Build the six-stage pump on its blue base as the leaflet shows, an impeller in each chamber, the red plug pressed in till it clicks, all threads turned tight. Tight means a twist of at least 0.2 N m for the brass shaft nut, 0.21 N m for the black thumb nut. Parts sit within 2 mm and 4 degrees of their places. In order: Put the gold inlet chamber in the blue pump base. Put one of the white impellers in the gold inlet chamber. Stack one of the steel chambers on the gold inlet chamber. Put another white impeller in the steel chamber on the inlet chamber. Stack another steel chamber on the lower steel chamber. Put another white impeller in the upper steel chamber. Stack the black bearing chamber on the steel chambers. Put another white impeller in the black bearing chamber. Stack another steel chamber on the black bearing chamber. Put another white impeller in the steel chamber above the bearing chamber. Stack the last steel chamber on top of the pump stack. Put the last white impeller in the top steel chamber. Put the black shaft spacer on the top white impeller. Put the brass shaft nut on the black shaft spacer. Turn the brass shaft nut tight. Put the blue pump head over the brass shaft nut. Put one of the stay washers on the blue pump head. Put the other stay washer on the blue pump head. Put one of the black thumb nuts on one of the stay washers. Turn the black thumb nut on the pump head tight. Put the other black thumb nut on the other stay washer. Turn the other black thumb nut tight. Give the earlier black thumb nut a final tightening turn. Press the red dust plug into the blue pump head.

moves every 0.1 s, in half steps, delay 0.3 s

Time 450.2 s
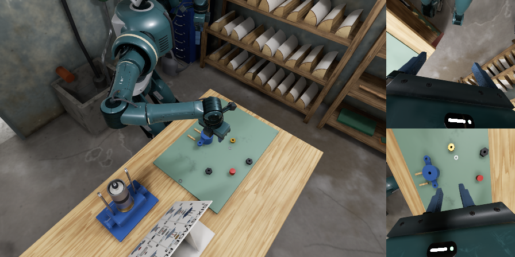C553 R531696392513598518580501439039e448640377 L513668525500600500517500599110e532625598

R566562552483460502500e613482564
R542556532490474500500e569504540
R519542515
R507524504
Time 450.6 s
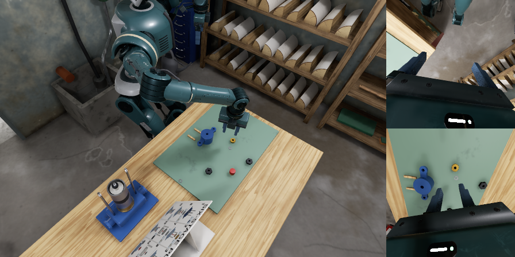C553 R548707405500600504596501474039e479623388 L513669525500600500517500599110e532625598

R502510500500500498500
hold
hold
hold
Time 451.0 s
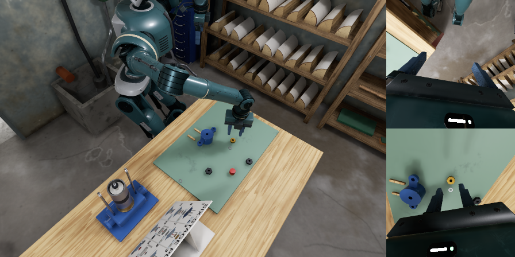C553 R553716409499600499599500485039e489625394 L513668525500600500517500599110e531625598

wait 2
R500516500
R500534500
R500550500
R502556502e526516514
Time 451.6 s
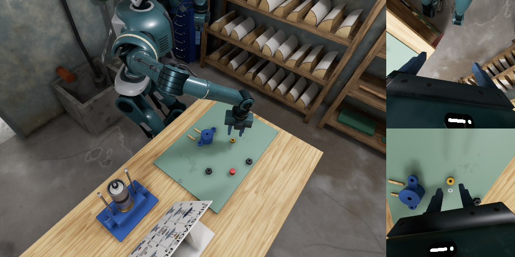C553 R553716410500600499599500485039e490625394 L513669525500600500517500599110e531625598

R502550502e528504521
R502534500e526496522
R500518498e515494516
R500508500500500500461e507498508
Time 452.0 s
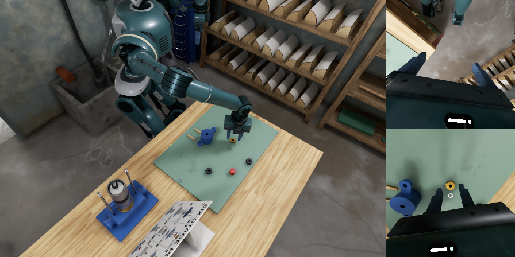C553 R553726410500600499599500485039e493628395 L513669525500600500517500599110e531625598

Re503496505
hold
hold
hold
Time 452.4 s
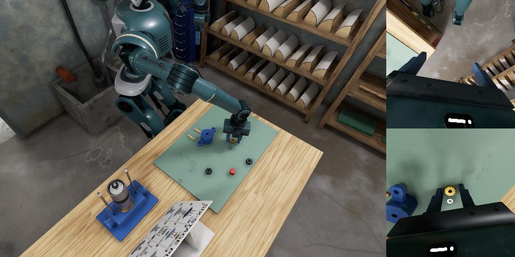C553 R553731410500600499599500485036e497628399 L513669525500600500517500599110e531625598

hold
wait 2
R500484500
R500464500
R500434500
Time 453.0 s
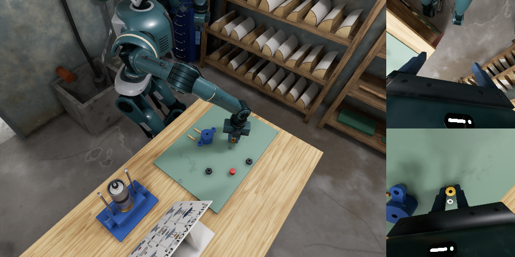C553 R553731410500600499599500485023e497627399 L513669525500600500517500599110e531625598

R500416500
R500426500
R500450500
R500476500
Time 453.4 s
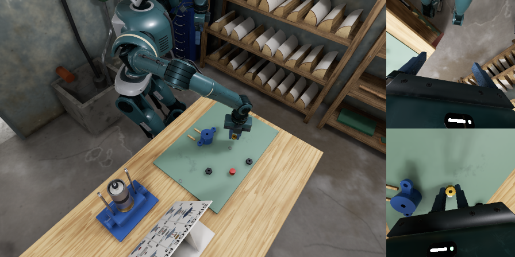C553 R553718410500600499599500485023e492621398 L513669525500600500517500599110e532625598

hold
R500500500
hold
hold
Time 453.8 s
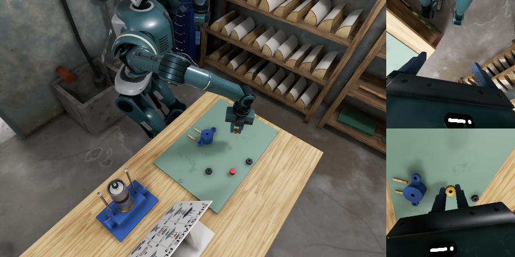C553 R553712410500600499599500485023e490617398 L513669525500600500517500599110e532625598

B492497499
B481491498
B473487497
B476488498
R500500500 B487494499
hold
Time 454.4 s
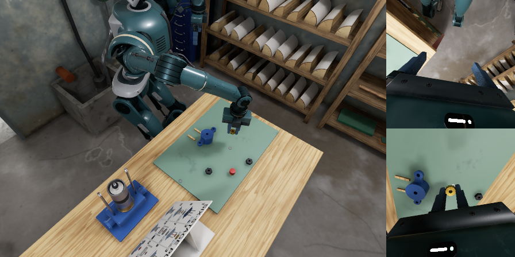C553 R546712407500600499599500485023e483618396 L506668523500600500517500599110e525625595

hold
hold
hold
hold
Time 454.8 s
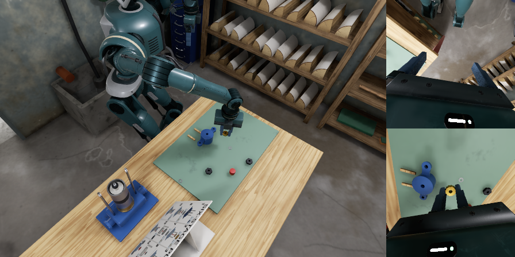C553 R542712406500600499599500484023e479617395 L503669522500600500517500598110e522625594

hold
R490492492500498500500
R476482480500494500500
R453468463500490500500
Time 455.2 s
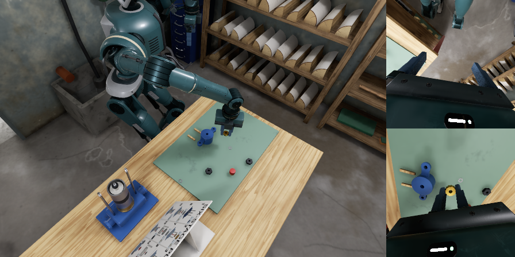C553 R542712406500600499599500484023e479617395 L503669521500600500517500598110e522625594

R432456448500486500500
R421446440500484500500
R414442436500482502500
R412440433500482502500
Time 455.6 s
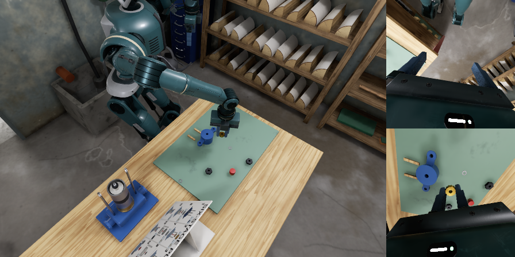C553 R533705399501600499600499491023e467615389 L503669521500600500517500598110e522625594

R412442433500482502500
R421448440500482502500
R428452445499484504500e413552479
R434456448499486504500e425544487
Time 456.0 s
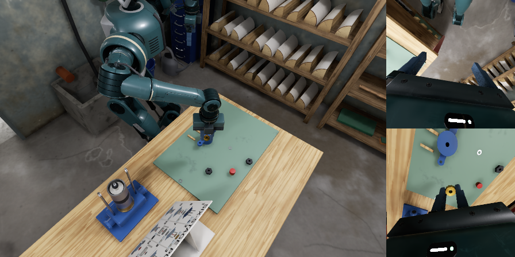C553 R515693385501600500600499504023e442617380 L503669521500600500517500598110e522625594

R437458453500486502500e438504505
R435458453500486502500e443472518
R428452445498486502500e441464524
R420446437498484502500e439466527
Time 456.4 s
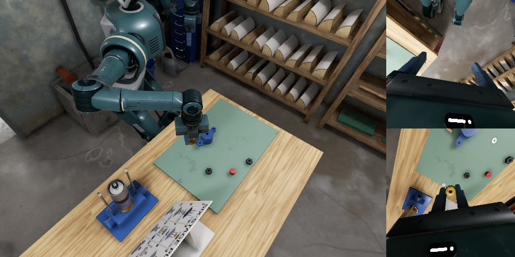C553 R502685375500600500599499514023e429626377 L503669521500600500517500598110e522625594

R413442432500484502500
R409444429500484502500
R408452426500486502500
R407464422500488502500
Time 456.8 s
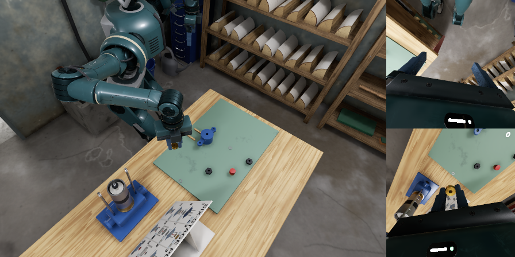C553 R485673362500600500596500527023e412618383 L503668521500600500517500598110e522625594

R408478418500492502500
R408490414
R412498415498498502500
R415504420
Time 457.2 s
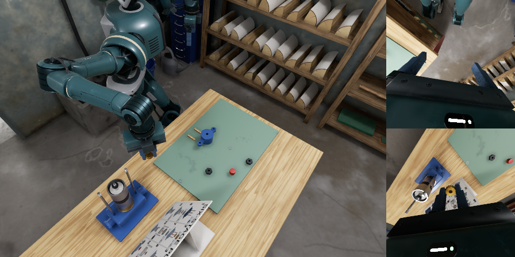C553 R465665346500600500593500536023e404616388 L503669521500600500517500598110e522625594

R434504436
R456504458
R477502476
R490500490
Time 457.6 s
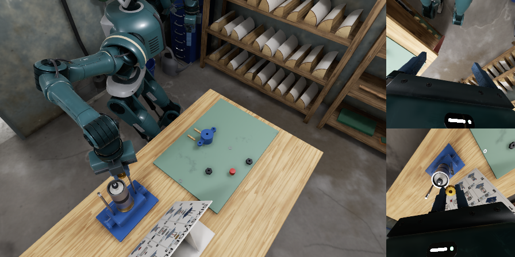C553 R450665331500600500593500537023e401618388 L503669521500600500517500598110e522625594

hold
hold
hold
R498498500
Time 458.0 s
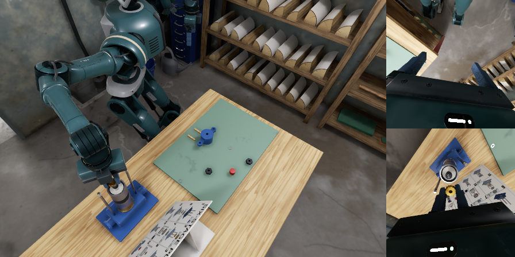C553 R445666327499600499593501536023e402619387 L503669521500600500517500598110e522625594

hold
R500500500
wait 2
R500502502
R496510509
R493520515
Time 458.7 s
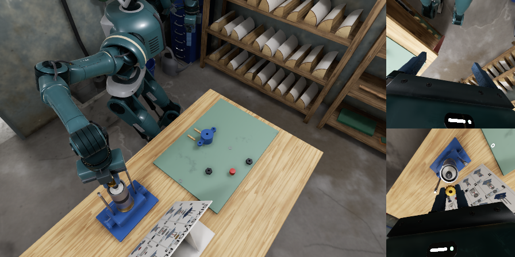C553 R445666327499600499593501536023e402619387 L503669521500600500517500598110e522625594

R492530519
R494536519
R495530511
R499520504
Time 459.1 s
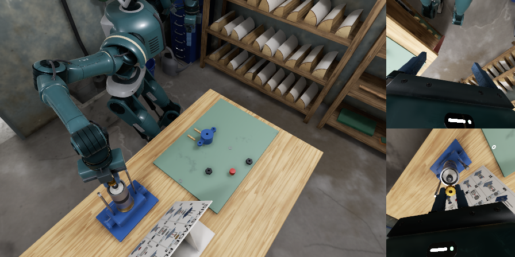C553 R444670329499600499593501536023e399619389 L503668521500600500517500598110e522625594

R500514500
R500512500
R500506500
R500504500
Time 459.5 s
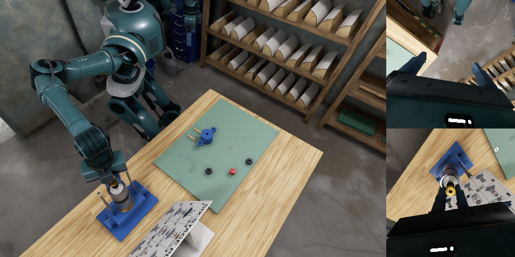C553 R444675331499600500593501536023e397619390 L503668521500600500517500598110e522625594

hold
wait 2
R500502500500524500500
R500502500500550500500
R500502500500578500500
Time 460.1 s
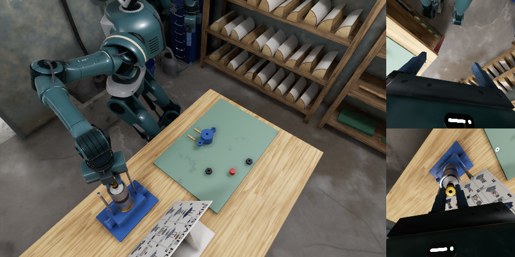C553 R443676331499600500593501536023e397620389 L503669522500600500517500598110e522625594

R500504500500602500500
R500504500500614500500
R500504500500618500500
R500504500500618500500
